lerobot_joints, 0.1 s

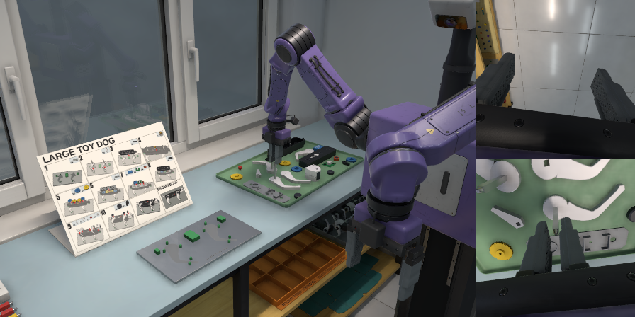R joints 154 25 -90 123 55 -47 -123, 60 -595 816, 0 0 -100, -17 99 0, 16. L joints 161 1 16 97 15 -77 39, 492 151 987, 0 0 -100, 0 100 0, 94. Torso joints 628. Base. Camera 1026 476 1461, -54 -73 -41, -80 60 -1
{"right_j1.pos": 153.7, "right_j2.pos": 25.3, "right_j3.pos": -90.1, "right_j4.pos": 123.4, "right_j5.pos": 55.4, "right_j6.pos": -46.7, "right_j7.pos": -123.4, "right_grip.pos": 17, "left_j1.pos": 161.4, "left_j2.pos": 1.0, "left_j3.pos": 15.9, "left_j4.pos": 97.3, "left_j5.pos": 15.2, "left_j6.pos": -76.9, "left_j7.pos": 39.2, "left_grip.pos": 100, "t1.pos": 628.1, "forward.pos": 0.0, "left.pos": 0.0, "turn_left.pos": 0.0}

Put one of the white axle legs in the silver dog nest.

{"right_j1.pos": 154.0, "right_j2.pos": 28.7, "right_j3.pos": -88.3, "right_j4.pos": 123.2, "right_j5.pos": 56.3, "right_j6.pos": -42.3, "right_j7.pos": -126.3, "right_grip.pos": 17, "left_j1.pos": 161.4, "left_j2.pos": 1.0, "left_j3.pos": 15.9, "left_j4.pos": 97.2, "left_j5.pos": 15.2, "left_j6.pos": -77.0, "left_j7.pos": 39.2, "left_grip.pos": 100, "t1.pos": 628.0, "forward.pos": 0.0, "left.pos": 0.0, "turn_left.pos": 0.0}
